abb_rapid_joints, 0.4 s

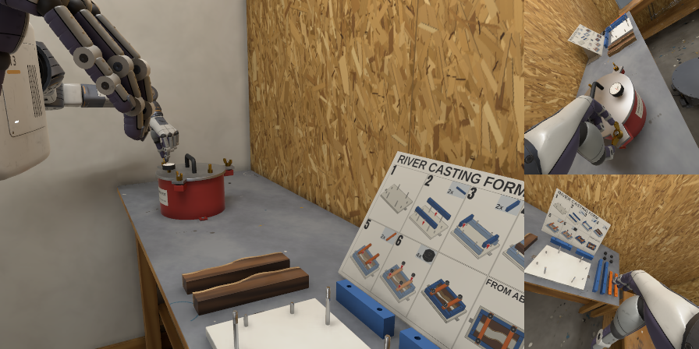R joints -37 71 81 123 89 -98 14, 343 -480 412, 0 0 -100, 100 0 0, 96, tips 15 -12 123, 21 106 124, 4 106 125, -13 107 122, -28 104 102. L joints 120 113 -121 79 116 -81 -86, 292 632 163, 0 0 -100, -63 78 0, 19, tips -3 -22 122, 16 -68 125, 7 -43 74, -10 -40 66, -21 -39 60. Torso joints 758. Camera 457 -822 450, 11 96 -24, 99 -12 -2
T_ROB_R: MoveAbsJ [-36.6,70.9,80.9,122.7,89.0,-98.2,14.0], vmax, fine, tool0;
T_ROB_R: g_MoveTo 96.0;
T_ROB_R: Set_thumb [14.9,-12.0,123.1];
T_ROB_R: Set_index [21.1,105.7,124.2];
T_ROB_R: Set_middle [3.9,106.3,125.3];
T_ROB_R: Set_ring [-12.5,106.7,121.6];
T_ROB_R: Set_little [-28.1,104.4,102.2];
T_ROB_L: MoveAbsJ [120.4,113.2,-121.3,79.3,116.1,-80.8,-86.0], vmax, fine, tool0;
T_ROB_L: g_MoveTo 18.7;
T_ROB_L: Set_thumb [-2.8,-21.6,121.8];
T_ROB_L: Set_index [15.7,-67.5,125.0];
T_ROB_L: Set_middle [6.6,-43.1,74.2];
T_ROB_L: Set_ring [-9.9,-40.3,66.0];
T_ROB_L: Set_little [-21.2,-39.2,59.6];
Set_torso [758.4];

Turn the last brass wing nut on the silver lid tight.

T_ROB_R: MoveAbsJ [-36.6,71.0,80.9,122.8,89.0,-98.2,14.1], vmax, fine, tool0;
T_ROB_L: MoveAbsJ [114.7,119.5,-112.2,100.4,108.7,-71.0,-59.1], vmax, fine, tool0;
T_ROB_L: g_MoveTo 0.0;
T_ROB_L: Set_thumb [18.2,-63.3,109.1];
T_ROB_L: Set_index [21.2,-32.1,110.3];
T_ROB_L: Set_middle [6.6,-43.1,71.2];
T_ROB_L: Set_ring [-9.9,-40.3,63.1];
T_ROB_L: Set_little [-20.3,-39.2,56.3];
